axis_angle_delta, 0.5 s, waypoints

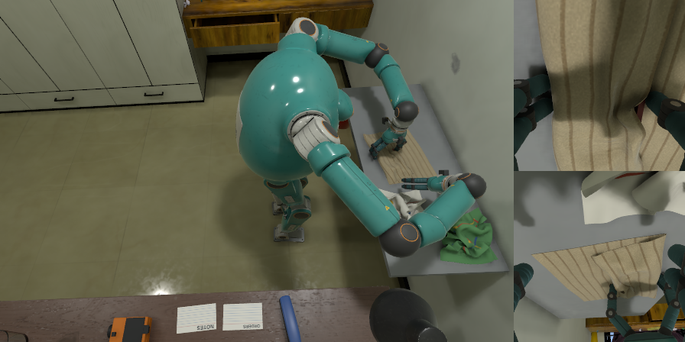R 447 -234 903, -1 53 -85, -100 0 1, 119, tips 0 -69 145, 12 68 147, -12 67 147. L 372 -53 848, 2 -1 -100, 97 23 2, 82, tips 0 50 145, 12 -50 146, -12 -49 146. Base. Camera -124 -741 1840, -3 53 -85, 100 -2 -5

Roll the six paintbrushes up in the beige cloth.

right position: 0.0 0.0 0.0; rotation: -0.93 -0.14 0.34 0.6; gripper: 11.8; thumb: 0.0 0.0 0.0; index: 0.0 -0.1 0.0; middle: 0.0 0.0 0.0
left position: 0.2 0.0 0.0; rotation: -0.61 0.51 -0.60 0.8; gripper: 6.3; thumb: 0.0 0.7 0.0; index: 0.0 2.1 0.0; middle: 0.0 2.0 0.0
base: -0.1 0.0 0.0
